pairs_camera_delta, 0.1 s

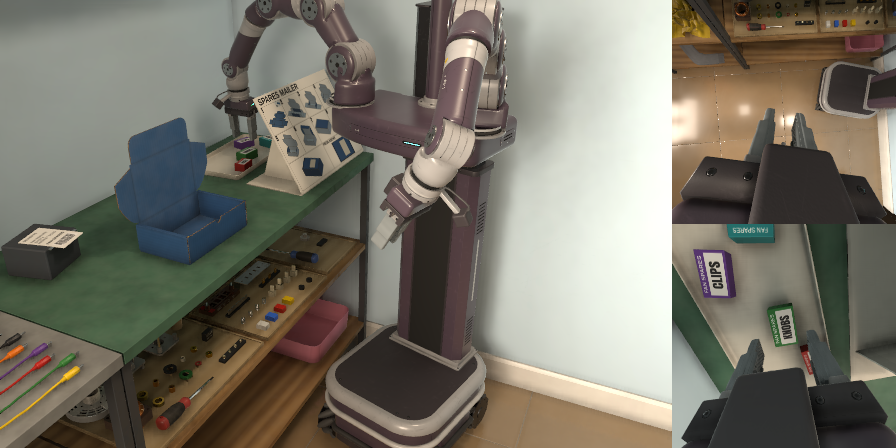R -294 -289 2035, 6 86 51, 87 21 -45, 57. L 89 22 1127, -39 66 64, 64 -31 71, 25. Base. Camera 731, 0 -90 -44

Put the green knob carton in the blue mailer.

R: position x=-1 y=+28 z=+15 rotation rx=+0.0 ry=+0.5 rz=+0.2 | L: position x=+0 y=+0 z=+0 rotation rx=+0.1 ry=+0.0 rz=+0.0 | base forward=+0 left=+0 turn_left=+0.0
